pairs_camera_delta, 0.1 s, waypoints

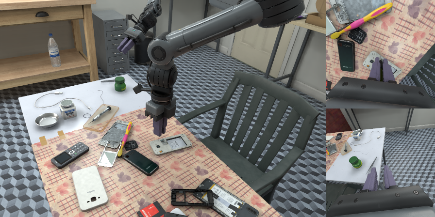R -200 -290 1228, -61 77 -17, -71 -43 56, 22. L -12 74 834, -6 83 56, 65 -40 65, 10. Base. Camera 579, 5 -83 -56

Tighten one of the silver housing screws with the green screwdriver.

R: position x=+0 y=+0 z=+0 rotation rx=+0.0 ry=-0.1 rz=-0.1 | L: position x=-1 y=+1 z=+0 rotation rx=+1.5 ry=-24.0 rz=-16.2 grip=-10 | base forward=+0 left=+0 turn_left=+0.0
